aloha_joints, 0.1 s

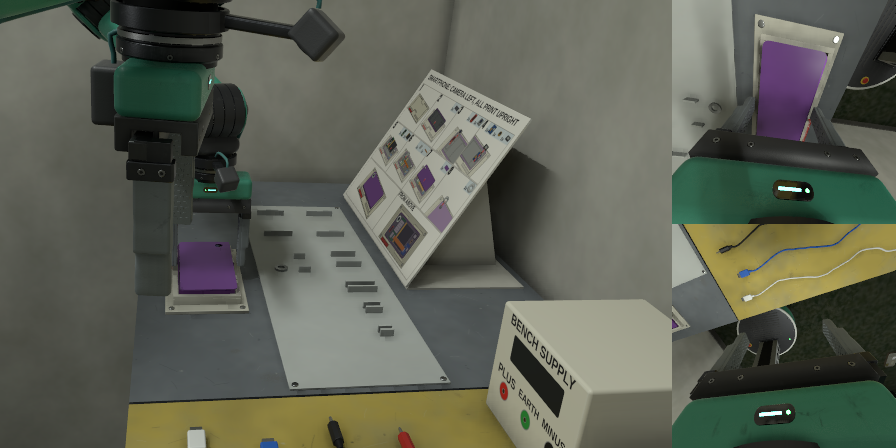R joints 54 56 -64 128 -108 98 -114, 437 -245 263, 0 0 -100, 0 -100 0, 110. L joints 35 50 -73 110 49 -77 -24, 429 247 36, 0 0 -100, -99 -12 0, 83. Torso joints 801. Base. Camera 496 -703 451, 11 93 -35, 99 -8 10
[0.619, 0.881, -1.276, 1.924, 0.856, -1.342, -0.410, 0.75, 0.947, 0.984, -1.114, 2.238, -1.882, 1.709, -1.988, 1.00, 0.801, 0.000, 0.000, 0.000]

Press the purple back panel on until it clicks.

[0.616, 0.880, -1.277, 1.920, 0.853, -1.338, -0.412, 0.75, 0.947, 0.984, -1.114, 2.238, -1.882, 1.709, -1.987, 1.00, 0.801, 0.000, 0.000, 0.000]
